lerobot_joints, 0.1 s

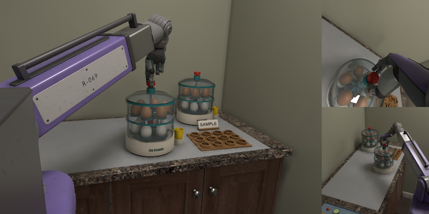R joints 48 110 92 23 -81 -38, 518 -406 275, -1 0 -100, 99 -15 -1, 38, tips 15 21 122, 24 74 123, 6 74 123, -9 30 74, -17 31 65. Torso joints 698. Base. Camera -388 -167 440, 92 -29 -27, -29 -96 3
{"j1.pos": 48.4, "j2.pos": 109.6, "j3.pos": 92.1, "j4.pos": 22.5, "j5.pos": -80.6, "j6.pos": -37.8, "grip.pos": 41, "thumb_x.pos": 14.5, "thumb_y.pos": 20.7, "thumb_z.pos": 121.8, "index_x.pos": 23.8, "index_y.pos": 73.8, "index_z.pos": 122.8, "middle_x.pos": 6.5, "middle_y.pos": 73.7, "middle_z.pos": 122.5, "ring_x.pos": -8.6, "ring_y.pos": 30.5, "ring_z.pos": 74.1, "little_x.pos": -17.4, "little_y.pos": 31.2, "little_z.pos": 64.7, "t1.pos": 698.2, "forward.pos": 0.0, "left.pos": 0.0, "turn_left.pos": 0.0}

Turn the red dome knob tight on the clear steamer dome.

{"j1.pos": 50.7, "j2.pos": 108.5, "j3.pos": 122.0, "j4.pos": 32.1, "j5.pos": -89.1, "j6.pos": -57.0, "grip.pos": 41, "thumb_x.pos": 14.7, "thumb_y.pos": 20.8, "thumb_z.pos": 121.8, "index_x.pos": 23.7, "index_y.pos": 74.0, "index_z.pos": 122.8, "middle_x.pos": 6.7, "middle_y.pos": 74.1, "middle_z.pos": 122.2, "ring_x.pos": -8.5, "ring_y.pos": 31.5, "ring_z.pos": 76.5, "little_x.pos": -17.3, "little_y.pos": 31.0, "little_z.pos": 69.0, "t1.pos": 698.2, "forward.pos": 0.0, "left.pos": 0.0, "turn_left.pos": 0.0}
